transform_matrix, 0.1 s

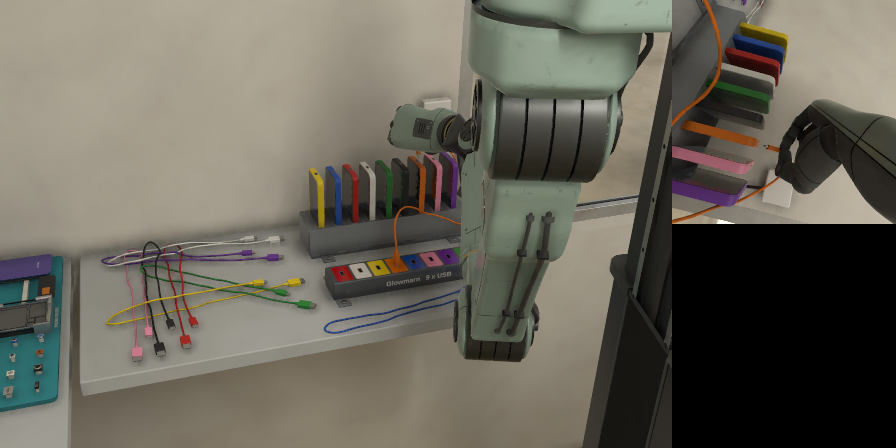R 95 -729 1052, -19 -91 -37, 96 -26 14, 0, tips 22 49 129, 26 63 132, 8 54 75, -14 52 67. Camera 285 672 1612, -2 -88 -47, -100 2 -1
matrix: 0.220 0.956 -0.194 0.095 0.331 -0.261 -0.907 -0.729 -0.917 0.135 -0.374 1.052; gripper: 0.000; thumb: 0.022 0.049 0.129; index: 0.026 0.063 0.132; middle: 0.008 0.054 0.075; ring: -0.014 0.052 0.067

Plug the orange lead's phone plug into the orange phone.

matrix: 0.227 0.961 -0.156 0.095 0.280 -0.218 -0.935 -0.728 -0.933 0.169 -0.319 1.054; thumb: 0.024 0.064 0.120; index: 0.028 0.047 0.121; ring: -0.014 0.052 0.066
